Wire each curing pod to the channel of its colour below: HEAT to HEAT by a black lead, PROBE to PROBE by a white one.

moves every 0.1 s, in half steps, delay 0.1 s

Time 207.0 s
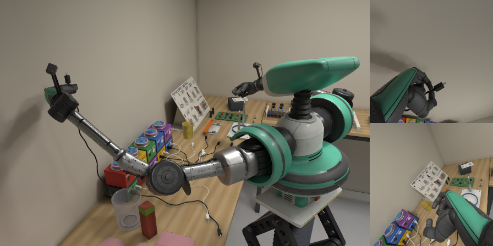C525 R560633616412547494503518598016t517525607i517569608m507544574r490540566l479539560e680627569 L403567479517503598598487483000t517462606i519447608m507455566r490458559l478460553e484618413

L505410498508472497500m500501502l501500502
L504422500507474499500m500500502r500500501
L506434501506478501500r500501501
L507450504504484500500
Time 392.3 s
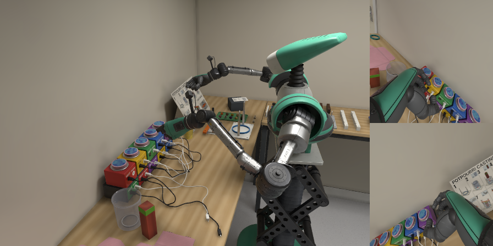C525 R500633639436547439440518578016t517525607i517569608m507544574r490540566l479539560e626627682 L476634522466547582587482546015t517474606i517432607m506456574r490460566l479461560e569645443

B506565525
B506565525
B505565524
B505564524
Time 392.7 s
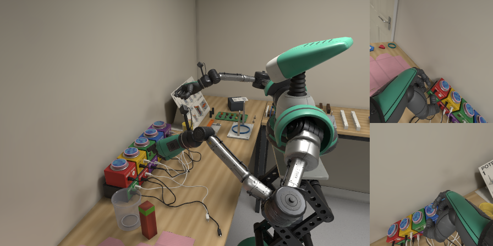C525 R486633602440547435434518573016t517525607i517569608m507544574r490540566l479539560e608627655 L471634484460547579583482552015t517474606i517432607m506456574r490460566l479461560e569645413

B505562523
B506559522
B505556521
B505552520
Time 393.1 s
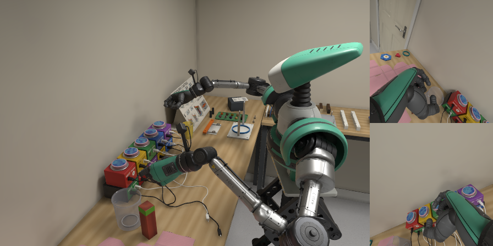C525 R476633567445547431429518568016t517525607i517569608m507544574r490540566l479539560e593627628 L469634448455547576580482558015t517474606i517432607m506456574r490460566l479461560e572645383

B504547518
B504542516
B503537514
B503531512
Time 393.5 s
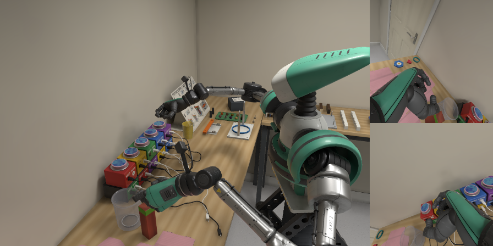C525 R469633540449547428426518564016t517525607i517569608m507544574r490540566l479539560e583627606 L468634420451547574577482562015t517474606i517432607m506456574r490460566l479461560e575645361

B503525510
B502519507
B501513504
hold
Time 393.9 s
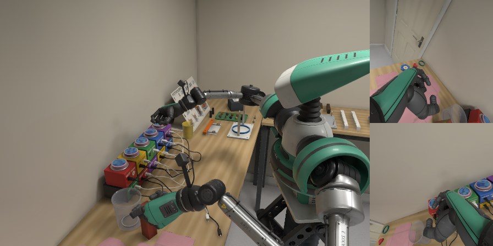C525 R466633526451547427424518563016t517525607i517569608m507544574r490540566l479539560e578627594 L469634407449547573575482564015t517474606i517432607m506456574r490460566l479461560e577645348

hold
hold
hold
hold
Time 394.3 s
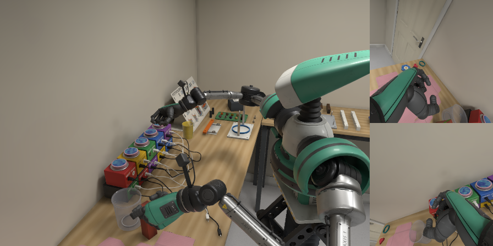C525 R467633527451546426424518562016t517525607i517569608m507544574r490540566l479539560e578627592 L469633407449547572575483564015t517474606i517432607m506456574r490460566l479461560e578645347

hold
hold
hold
hold
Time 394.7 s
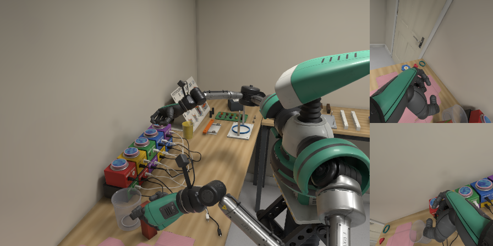C525 R467633526451547426424518562016t517525607i517569608m507544574r490540566l479539560e578627592 L469634406449547572575482564015t517474606i517432607m506456574r490460566l479461560e577645347

hold
R506488492
R515484479503498499500
R530510464509492500500
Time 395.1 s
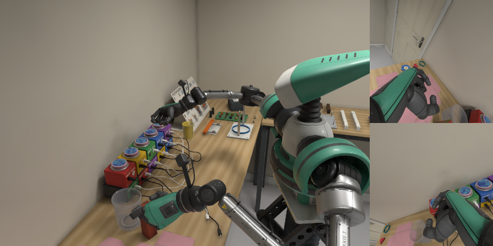C525 R468631525451547426424518562016t517525607i517569608m507544574r490540566l479539560e578627592 L469634407449547572575482564015t517474606i517432607m506456574r490460566l479461560e577645347

R540544448514484498500
R544566444519480498500
R545572442521478499500
R543574441521478499500
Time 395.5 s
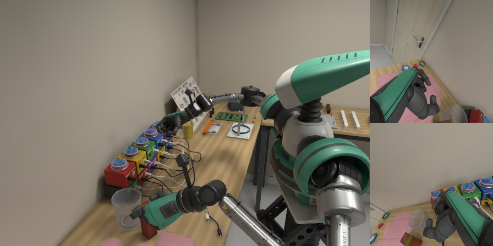C525 R477642515460555427417512555016t517525607i517569608m507544574r490540566l479539560e578627593 L469633406449547572575482564015t517474606i517432607m506456574r490460566l479461560e578645347

R543574441521478499500
R543576441521478497500
R543576441520478497500
R545576442519478498500
